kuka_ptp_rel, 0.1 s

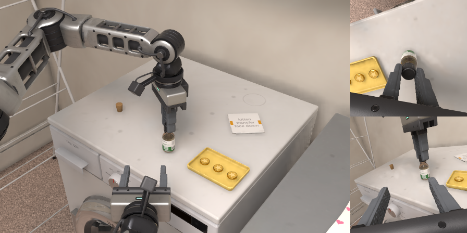R joints 28 2 -54 104 -119 38 -30, 351 221 86, 11 99 -9, 99 -12 0, 66. L joints 124 70 -121 101 -79 89 -138, 417 382 89, 0 0 -100, -26 97 0, 22. Torso joints 341. Camera 349 -382 667, 9 80 -59, 99 -11 0

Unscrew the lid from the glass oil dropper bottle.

R: PTP_REL {A1 0.24, A2 -0.95, A3 -0.34, A4 -1.20, A5 -0.24, A6 -0.35, A7 -0.20}
R: GRIP(62.7)
L: PTP_REL {A1 0.99, A2 -0.28, A3 1.14, A4 0.01, A5 0.80, A6 1.90, A7 -2.50}
L: GRIP(12.6)
